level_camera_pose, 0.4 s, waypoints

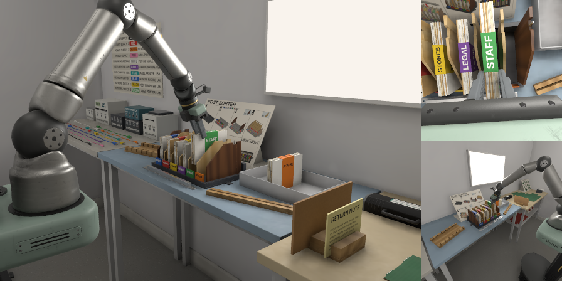R -39 262 1331, 29 93 24, 64 0 -77, 23. Base. Camera 1238, 0 21 98, 100 0 0
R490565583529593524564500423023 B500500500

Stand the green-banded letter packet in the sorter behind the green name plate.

R490568583529593524564500423000
